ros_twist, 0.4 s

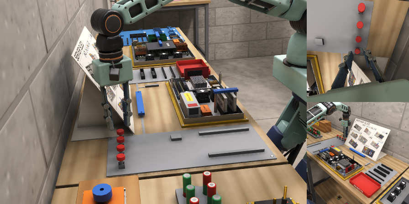R 670 172 69, 0 0 -100, 94 34 0, 37. Base. Camera 632 1080 511, -7 -92 -40, -99 10 -6

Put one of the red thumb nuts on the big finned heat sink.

twist: {linear: {x: 0.000, y: -0.002, z: -0.007}, angular: {x: 0.00, y: 0.00, z: 0.01}}
gripper: {position: 0.037}
cmd_vel: {linear: {x: 0.000, y: 0.000}, angular: {z: 0.000}}
